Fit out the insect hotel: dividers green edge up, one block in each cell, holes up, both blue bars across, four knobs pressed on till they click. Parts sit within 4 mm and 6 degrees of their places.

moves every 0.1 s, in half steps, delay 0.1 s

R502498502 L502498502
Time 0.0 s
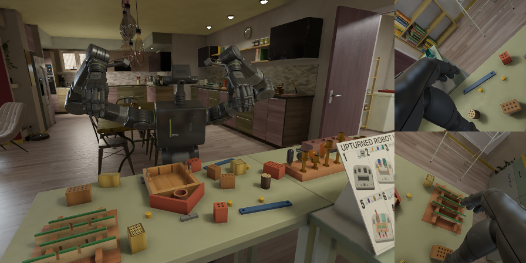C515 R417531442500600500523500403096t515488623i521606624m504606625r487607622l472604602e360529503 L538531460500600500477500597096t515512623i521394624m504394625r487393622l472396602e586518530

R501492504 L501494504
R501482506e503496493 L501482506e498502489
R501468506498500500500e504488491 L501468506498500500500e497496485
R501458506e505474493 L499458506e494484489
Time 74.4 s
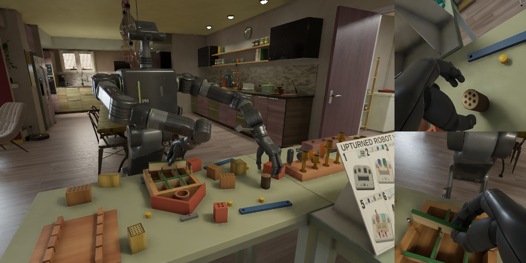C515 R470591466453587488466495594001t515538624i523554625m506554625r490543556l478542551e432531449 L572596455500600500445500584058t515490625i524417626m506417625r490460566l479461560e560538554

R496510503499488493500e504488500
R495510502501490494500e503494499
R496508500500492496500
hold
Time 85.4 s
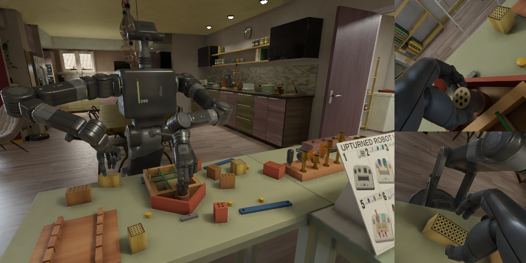C515 R405596460501600501501499600054t515512625i524581625m506581625r490540566l478539559e339522449 L487593424501600500476500597032t516479624i524432625m506431625r490457556l478458551e529545510

L501510503
L499508502
L499506502
L501508503
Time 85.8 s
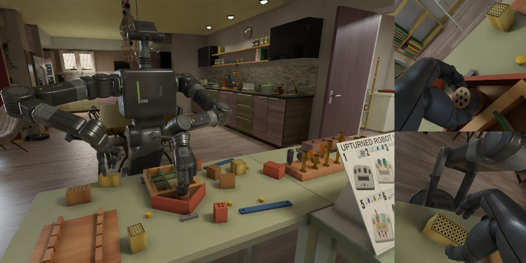C515 R405596460501600501501499600054t515512625i524581625m506581625r490540566l478539559e339522449 L486596424501600500476500597032t516479624i524432625m506431625r490457556l478458551e529546511

L501508503
L501508503
L501508503
L501508503e500498500
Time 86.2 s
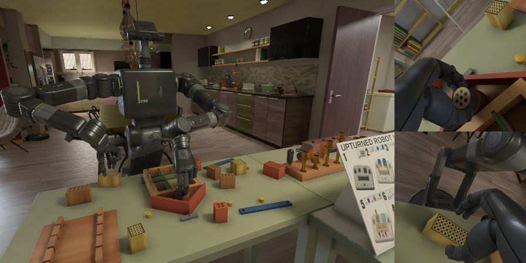C515 R405596460501600501501499600054t515512625i524581625m506581625r490540566l478539559e339522449 L486598424501600500476500597032t516479624i524432625m506431625r490457556l478458551e529547511

L501508503
L501508503
hold
hold
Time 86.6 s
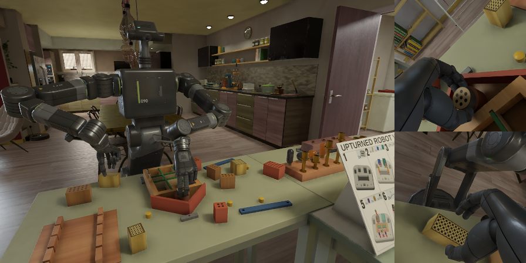C515 R405596460501600501501499600054t515512625i524581625m506581625r490540566l478539559e339522449 L487600424501600500476500597032t516479624i524432625m506431625r490457556l478458551e528548511

L501498503
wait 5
R501504503t500506500i500495500m500495500 L501496503t500493499i499504499m500503499
R501510503 Lt499500500i500501500m500501500
R501518503t500506500i500495500m500495500 Lt500501500i500499500m500499500
R501522503t500505500i500495500m500496500 L501496503t500501500i500498500m500498500
